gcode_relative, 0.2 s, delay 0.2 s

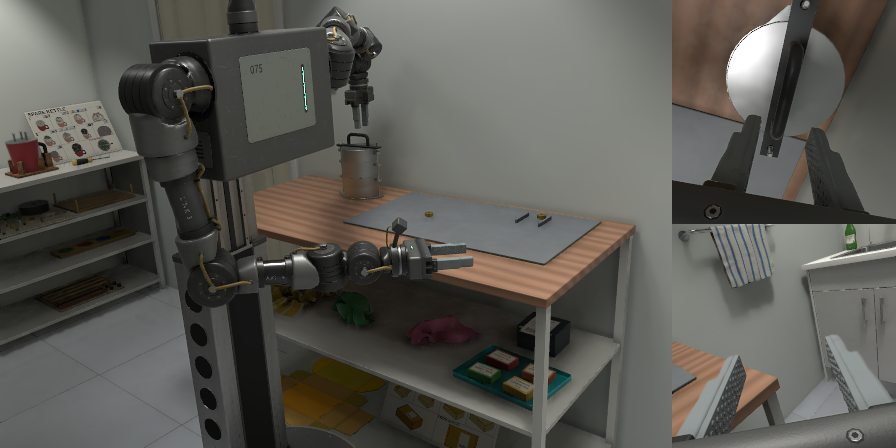R 470 137 935, 80 61 1, 61 -80 0, 64. L -242 808 1056, 1 1 -100, 0 100 1, 36. Base. Camera 1034 -1007 1438, -58 75 -32, 80 60 -7

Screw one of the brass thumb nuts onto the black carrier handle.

T1 G91 G1 X0.3 Y0.0 Z-0.2
T2 G91 G1 X1.3 Y0.2 Z0.4
M100 (base) 47.8 -0.7 -1.8
